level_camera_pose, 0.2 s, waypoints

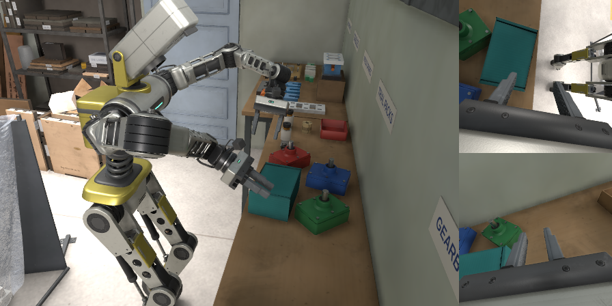R 110 541 797, 83 47 -30, -35 0 -94, 30. L 127 508 1080, -23 86 -45, -94 -7 34, 66. Base. Camera 718, 1 47 88, 100 -1 0
R528635449583547470465500406030 L532627520477586455406493534066 B500500500

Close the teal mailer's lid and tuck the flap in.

done
